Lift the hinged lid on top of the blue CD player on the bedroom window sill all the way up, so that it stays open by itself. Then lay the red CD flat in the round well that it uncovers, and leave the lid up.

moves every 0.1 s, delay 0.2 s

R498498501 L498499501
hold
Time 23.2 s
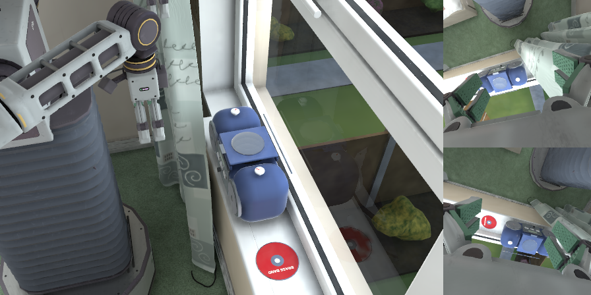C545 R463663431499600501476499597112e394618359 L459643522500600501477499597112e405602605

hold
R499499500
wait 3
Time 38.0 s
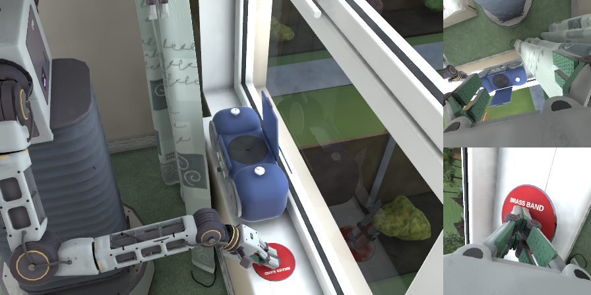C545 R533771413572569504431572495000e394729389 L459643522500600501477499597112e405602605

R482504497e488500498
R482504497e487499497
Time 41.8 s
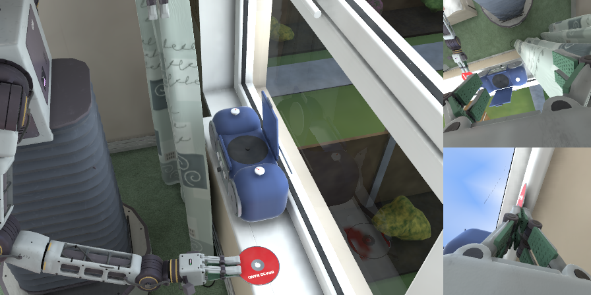C545 R510776410600500507500600500001e359737409 L459643522500600501477499597112e405602605

R499482501
R499478501
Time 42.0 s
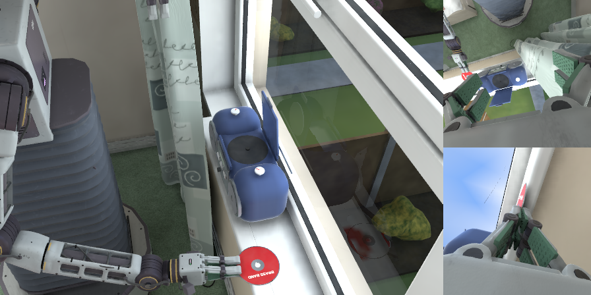C545 R510775410600500507500600500001e359737409 L459643522500600501477499597112e405602605

R499478501
R499486500500500499500
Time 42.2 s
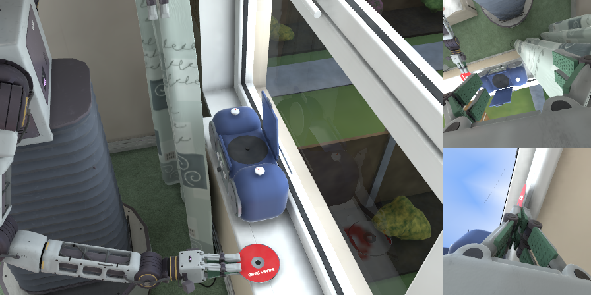C545 R510771410600500507500600500001e358737408 L459643522500600501477499597112e405602605

hold
hold
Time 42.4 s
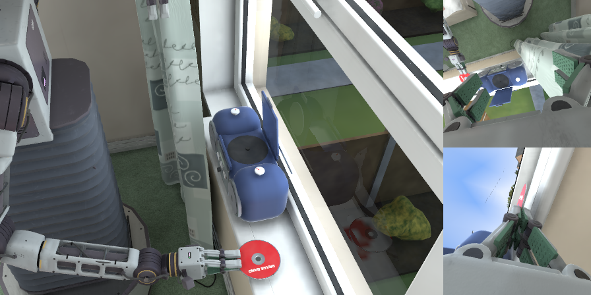C545 R510767410600500507500600500001e357736408 L459643522500600501477499597112e405602605

R499498501
R499495501
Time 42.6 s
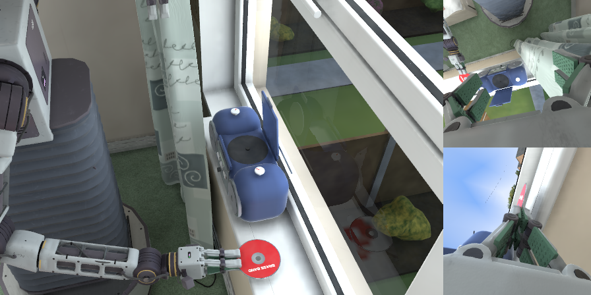C545 R510767410600500507500600500001e356736408 L459643522500600501477499597112e405602605

R498484502500500501500
R498470502499499503500
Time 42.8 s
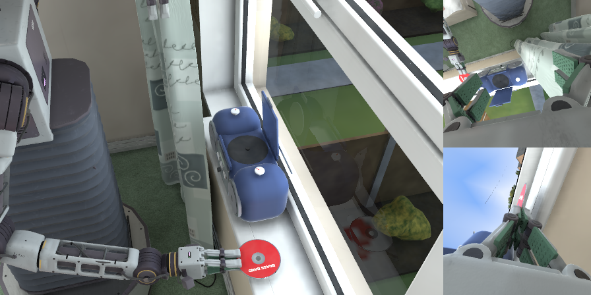C545 R510767410600500507500600500001e356736408 L459643522500600501477499597112e405602605

R498456503499498504500
R498447503499497504500
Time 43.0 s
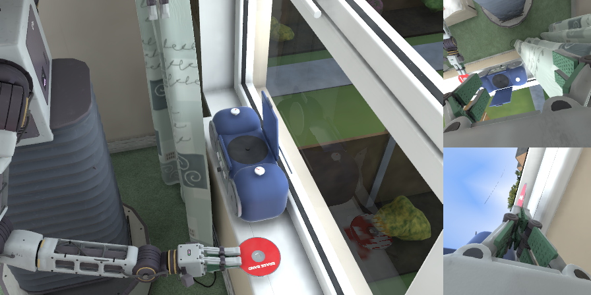C545 R509763410600501507499600500001e355736407 L459643522500600501477499597112e405602605

R498443503499497504500
R498444505499497504500
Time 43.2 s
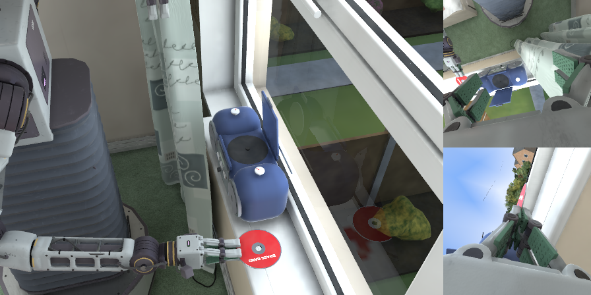C545 R509753411600505509495600499001e353733403 L459643522500600501477499597112e405602605

R498447508499497504500e503487477
R498452513500497504500e506490482
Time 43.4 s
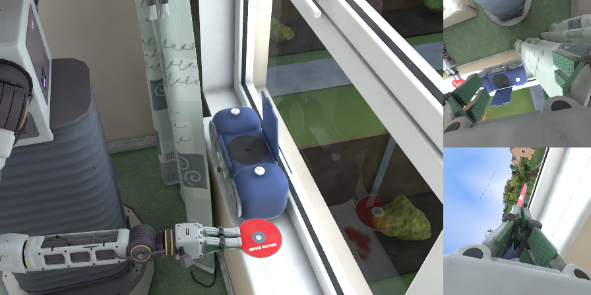C545 R509741411599508511492600498001e352729397 L459643522500600501477499597112e405602605

R497459521500498504500e509495487
R496466527499498504500e511500494
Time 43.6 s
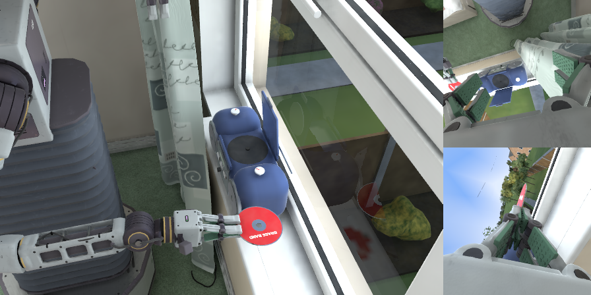C545 R509730413598512513488599498001e352726391 L459643522500600501477499597112e405602605

R496473536499498504500
R496480543499497504500
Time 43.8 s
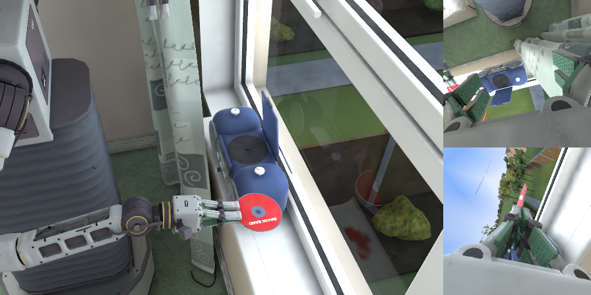C545 R508722418598515514485599497001e354725388 L459643522500600501477499597112e405602605

R495487549499497505500
R494491554500497505500
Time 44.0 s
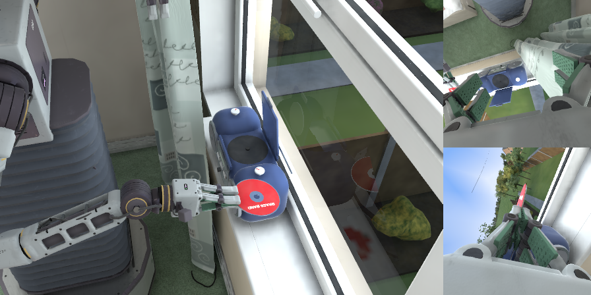C545 R507717426597519516482598496001e356726389 L459643522500600501477499597112e405603605

R495493555500498504500e520521530
R495493556499498504500e522520532
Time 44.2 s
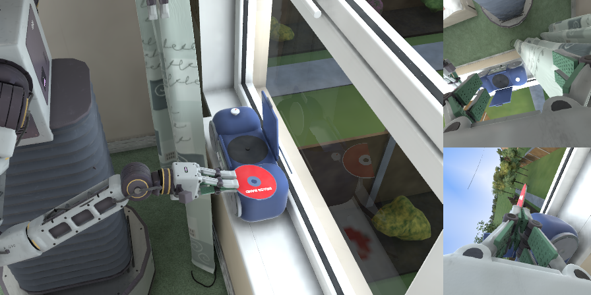C545 R506715437596523517478597495001e359729392 L459643522500600501477499597112e405602605

R494494556499497504500e524517531
R494494555500497504500e525515531
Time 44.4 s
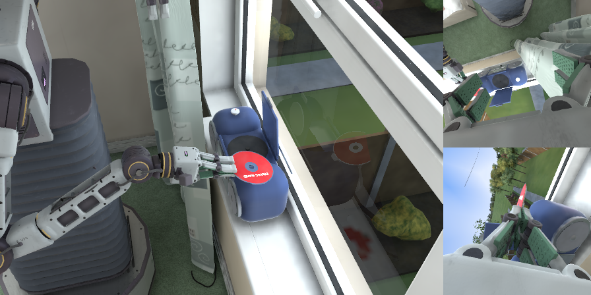C545 R505714449595525518475597495001e363734399 L459643522500600501477499597112e405602605

R495496552500497504500e525513531
R497499549499497504500e522510531
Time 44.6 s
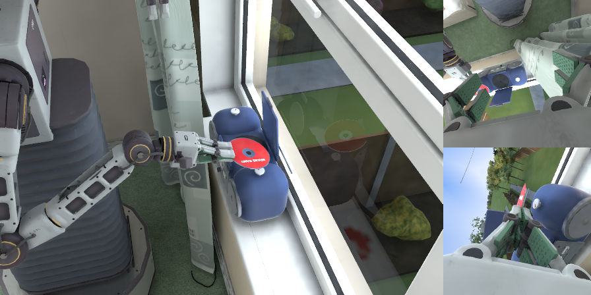C545 R504713461594529520472596493001e368738406 L459643522500600501477499597112e405602605

R499506540499498503500e515507526
R502514531500499502500
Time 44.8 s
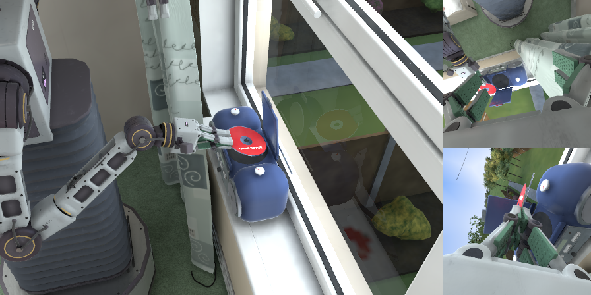C545 R503712472593531521470595492001e372741413 L459643522500600501477499597112e405603605

R504522520
R505526513
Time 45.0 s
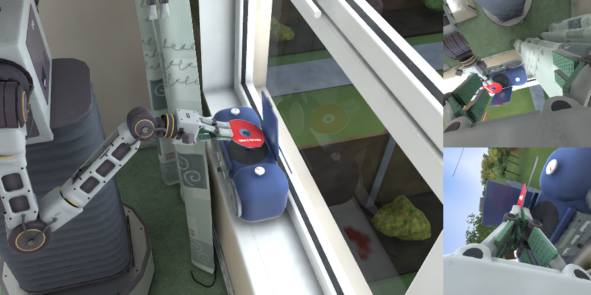C545 R503714480592534522468594491001e376742419 L459643522500600501477499597112e405602605

R505525509
R504520505
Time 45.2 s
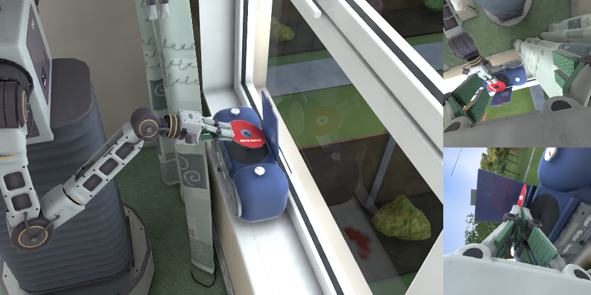C545 R505720484591534522467594491001e376743422 L459643522500600501477499597112e405602605

R502510503
R500502501
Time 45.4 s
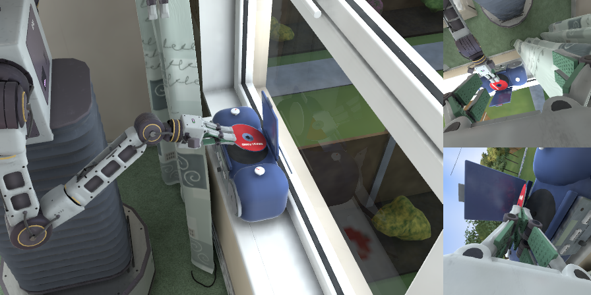C545 R506725486591534522467594492001e375743423 L459643522500600501477499597112e405602605

hold
hold
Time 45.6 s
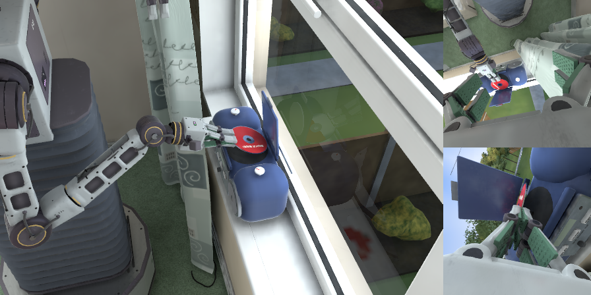C545 R507727486591534522467594492001e374743423 L459643522500600501477499597112e405602605

hold
hold
R499499499
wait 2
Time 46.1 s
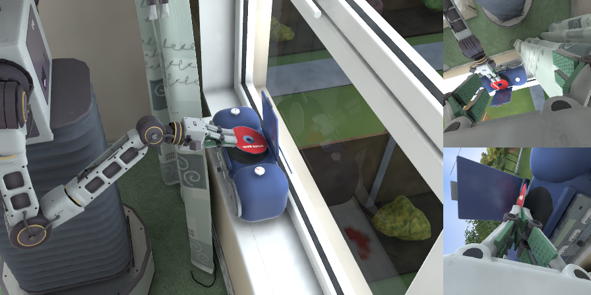C545 R506727486591534522467594492001e374743423 L459643522500600501477499597112e405602605

hold
R500505500500499501500
R501511500
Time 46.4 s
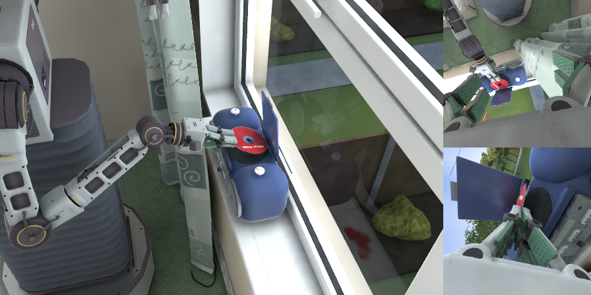C545 R506727486591534522467594492001e374743423 L459643522500600501477499597112e405602605

R501510500
R499506500
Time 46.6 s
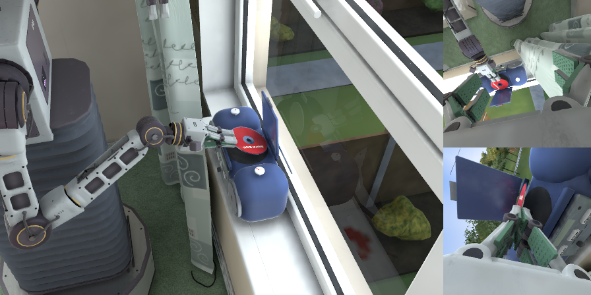C545 R507728486591535523466594491001e374743423 L459643522500600501477499597112e405602605

hold
R499499500500500500518
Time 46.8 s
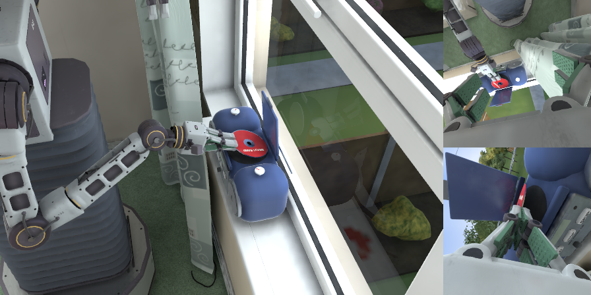C545 R507731486591535523466594491001e374743422 L459643522500600501477499597112e405602605

hold
hold
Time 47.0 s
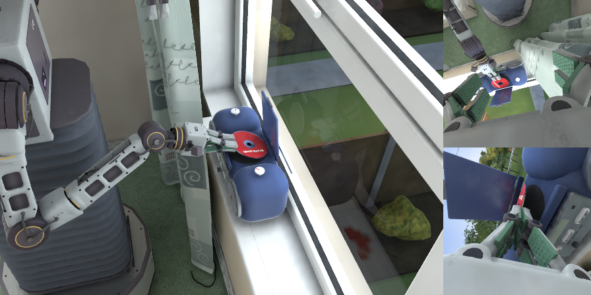C545 R507732486591534523467594491001e373743422 L459643522500600501477499597112e405602605

R499499500
R498498500
